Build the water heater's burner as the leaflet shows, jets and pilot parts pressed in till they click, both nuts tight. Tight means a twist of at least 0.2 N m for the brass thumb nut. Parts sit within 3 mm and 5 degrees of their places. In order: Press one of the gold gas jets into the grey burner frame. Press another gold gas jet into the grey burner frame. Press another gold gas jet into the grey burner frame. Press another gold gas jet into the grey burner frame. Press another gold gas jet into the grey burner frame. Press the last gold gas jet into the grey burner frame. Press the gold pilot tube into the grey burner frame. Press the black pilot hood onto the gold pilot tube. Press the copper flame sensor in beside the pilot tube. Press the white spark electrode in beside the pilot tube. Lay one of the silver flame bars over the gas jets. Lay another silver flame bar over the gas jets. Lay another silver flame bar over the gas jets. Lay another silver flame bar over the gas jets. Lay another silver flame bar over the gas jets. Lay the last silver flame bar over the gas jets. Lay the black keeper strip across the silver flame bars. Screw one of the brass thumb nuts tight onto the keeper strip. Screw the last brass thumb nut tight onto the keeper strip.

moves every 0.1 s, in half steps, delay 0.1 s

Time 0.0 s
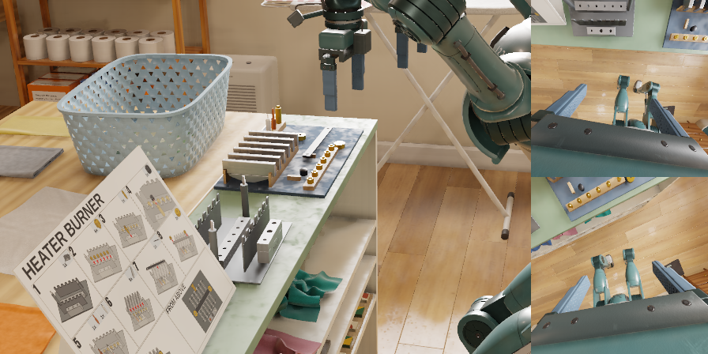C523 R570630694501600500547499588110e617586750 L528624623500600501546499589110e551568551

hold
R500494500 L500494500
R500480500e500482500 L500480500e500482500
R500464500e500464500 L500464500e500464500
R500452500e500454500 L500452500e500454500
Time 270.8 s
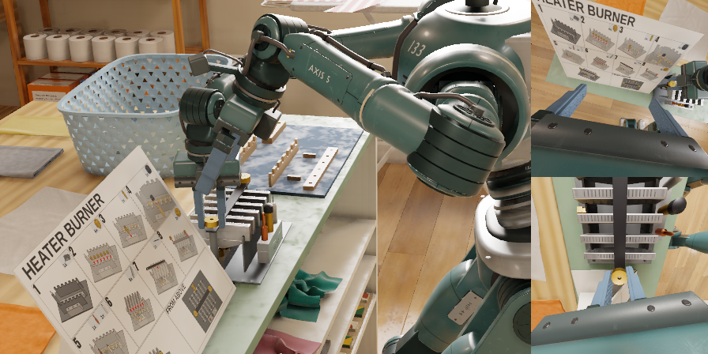C523 R468671597500600500600500494024e508613660 L475620536455588511524500597110e546590473

hold
R501498502499454498510
R501498502500408500508
R500498500500384500500
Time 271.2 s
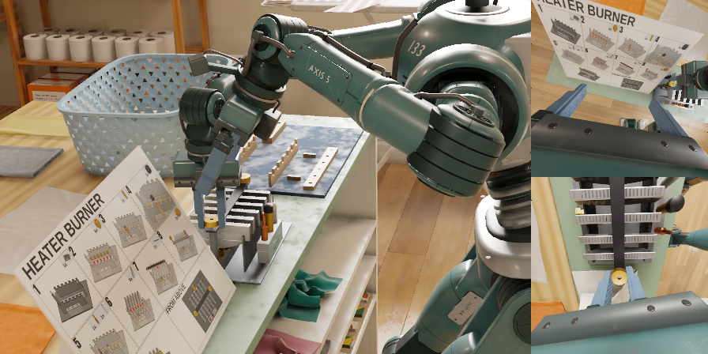C523 R468671597500600500600500494024e508613660 L475620536455588511524500597110e546590473

R500500500500382500500e499492496
R499500498500382500500
R500500500501384502500
R502500499499384503500
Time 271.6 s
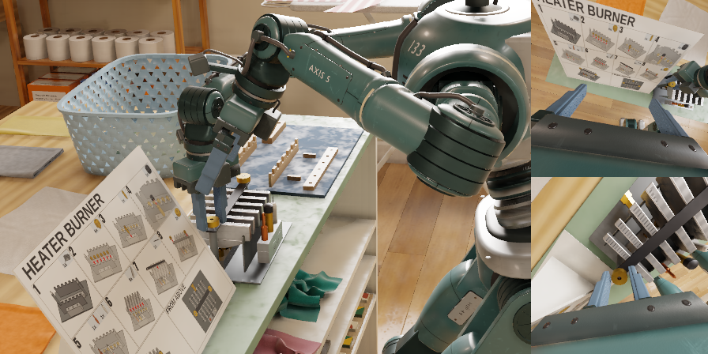C523 R468671597501600500566499575032e508612660 L475620536454588511524500597110e546589473

R500500500498384501500e501498504
R500500500500382500500
R500500500501384502500
R502500499501384502500e501498502
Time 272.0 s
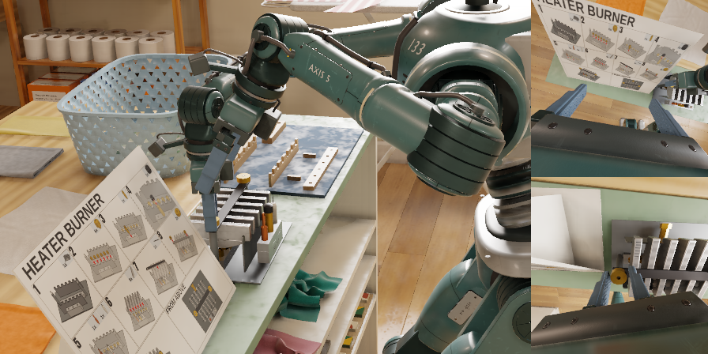C523 R468671597501600500488500599032e508612660 L475620536454588511524500597110e546589473

R500500500501384502500
R500500500501382502500
R500500500500382500500e500492500
R500500500500384500500
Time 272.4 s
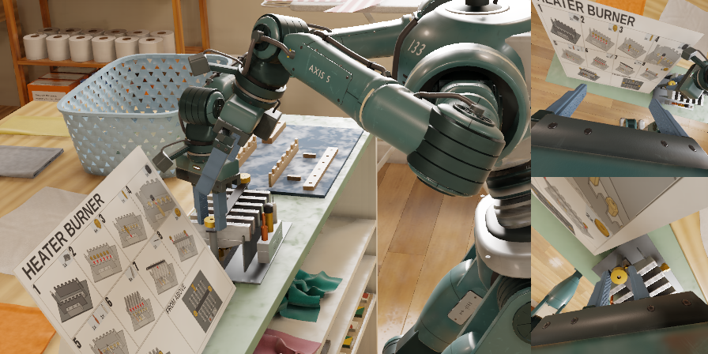C523 R468671597500600500418500558032e508612660 L475620536455588511524500597110e546589473

R497498499499384503500
R500500500498384501500
R501500502500384500500
R500500500501384502500e499492498
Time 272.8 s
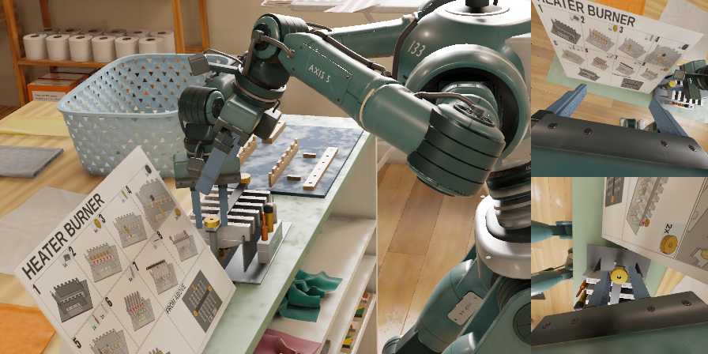C523 R468671597500600500401500488032e508612660 L475620536454588511524500597110e546589473

R499500498499384503500
R500500500499384503500
R500500500501392502500
R500500500500430500500
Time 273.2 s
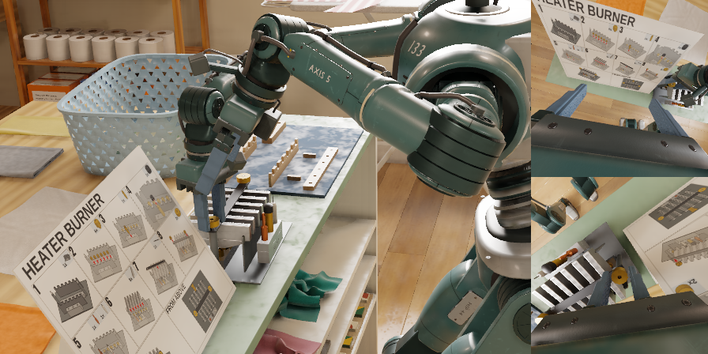C523 R468671597501600500442500419032e508611660 L475620536454588511524500597110e546590473

R500500500500472500500
hold
R500500500
R500500500500508500468
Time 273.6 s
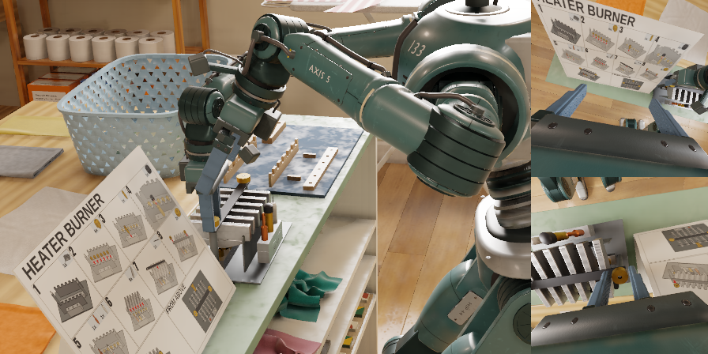C523 R468671597501600500480500402032e508611660 L475620536455588511524500597110e546590473

R500500500500546500500e501496502
R500500500499590498500
R501500502499612498500
R501500502501616497500e500500500
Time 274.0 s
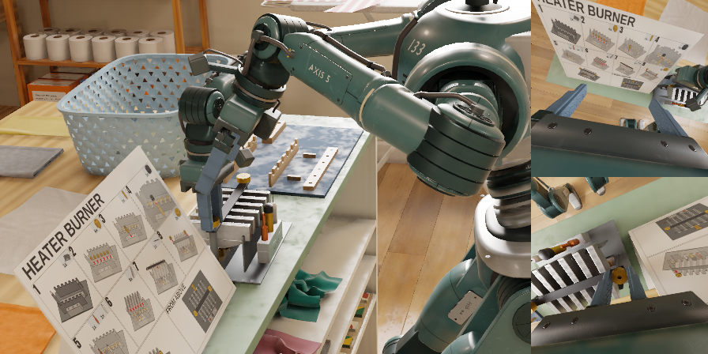C523 R468671597500600500451500413025e508611660 L475620536454588511524500597110e546589473

R501500502501618497500
R501500502501616497500
R501500502501616497500e499496498
R501500502501618497500
